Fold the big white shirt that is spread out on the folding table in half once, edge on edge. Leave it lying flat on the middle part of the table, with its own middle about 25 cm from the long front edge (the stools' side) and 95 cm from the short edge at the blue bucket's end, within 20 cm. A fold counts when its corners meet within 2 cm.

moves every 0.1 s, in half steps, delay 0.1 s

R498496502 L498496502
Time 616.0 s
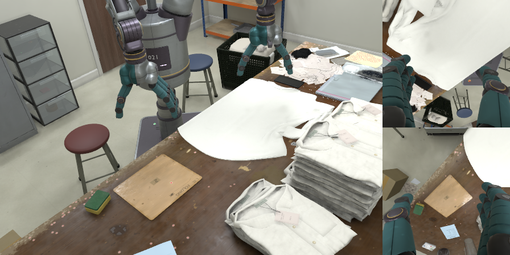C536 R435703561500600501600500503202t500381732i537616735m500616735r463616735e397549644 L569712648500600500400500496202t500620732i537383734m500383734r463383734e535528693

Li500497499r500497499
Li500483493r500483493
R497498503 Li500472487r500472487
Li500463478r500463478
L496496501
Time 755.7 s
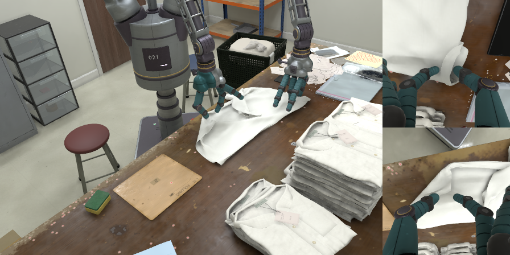C536 R502747618503600501580497560042t500464732i537665706m500534735r463664706e458568666 L614763660497600496561505579042t500536732i537336706m500466734r463336707e591588728

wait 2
Lt500495500m500505500
hold
Lt500494500
Lt500495500m500505500
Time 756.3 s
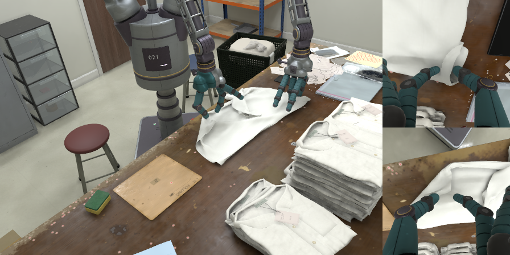C536 R502747618503600501580497560042t500464732i537665706m500534735r463664706e458568666 L614763660497600496561505579035t500533732i537336706m500470734r463336707e591588728

Lt500495500m500505500
Lt500495500m500505500
Lt500495500m500505500
Lt500495500m500505500
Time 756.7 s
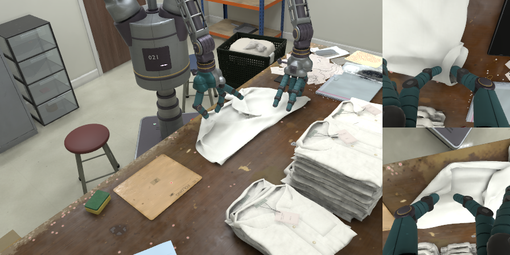C536 R502747618503600501580497560042t500464732i537665706m500534735r463664706e458568666 L614763660497600496561505579025t500528732i537336706m500475734r463336707e591588728

Lt500495500m500505500
Lt500495500m500505500
Lt500495500m500505500
Lt500495500m500505500
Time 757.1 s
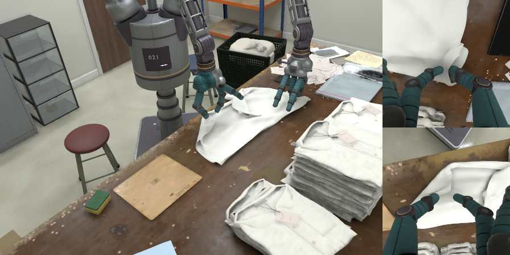C536 R502747618503600501580497560042t500464732i537665706m500534735r463664706e458568666 L614763660497600496561505579014t500522732i537336706m500480735r463336707e591588728

Lt500495500m500505500
Lt500495500m500506500
Lt500495500m500506500
Lt500495500m500506500
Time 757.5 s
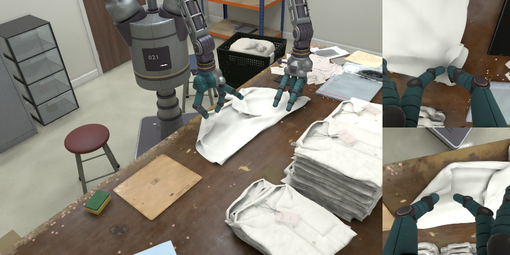C536 R502747618503600501580497560042t500464732i537665706m500534735r463664706e458568666 L614763660497600496561505579004t500517732i537336706m500485735r463336707e591588728

Lt500494499m500507499
Lt500498499m500504498
Lt500489496i500504504m500516493r500504503
Lt500482491i500509508m500528486r500510508
Lt500475488i500510508m500537480r500510508
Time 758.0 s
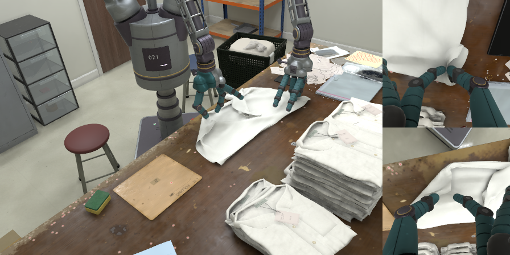C536 R502747618503600501580497560042t500464732i537665706m500534735r463664706e458568666 L614763660497600496561505579001t500516733i537336707m500486736r463337707e591588728

Li500510508r500510508
Li500510508m500537481r500510507
Li500510507r500511507
Li500511507r500511507
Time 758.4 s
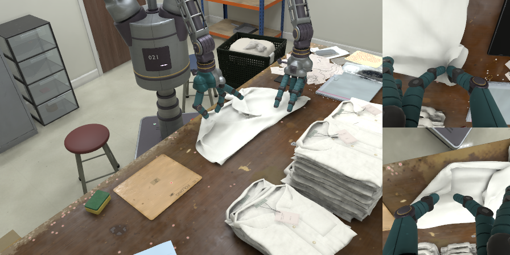C536 R502747618503600501580497560042t500464732i537665706m500534735r463664706e458568666 L614763660497600496561505579000t500515732i537348717m500487736r463349717e591588728

Li500511507r500511507
Li500511506r500511506
Li500511506r500511506
Li500509505r500511506
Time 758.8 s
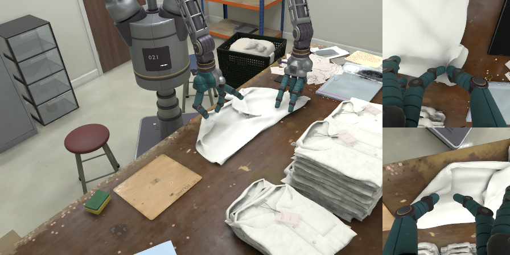C536 R502747618503600501580497560042t500464732i537665706m500534735r463664706e458568666 L614763660497600496561505579000t500515732i537362726m500487736r463363726e591588728

Li500508504r500508504
L498494502i500506503r500506503
hold
Li500503501r500502501
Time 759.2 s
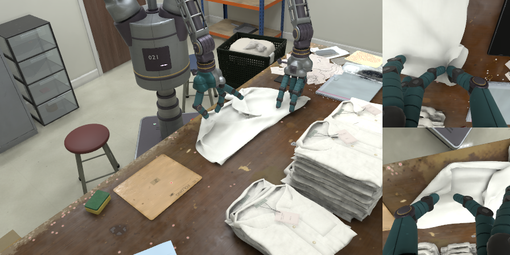C536 R502747618503600501580497560042t500464732i537665706m500534735r463664706e458568666 L614763660497600496561505579000t500515732i537373731m500487736r463374731e591588728

hold
L498494500
hold
hold
hold
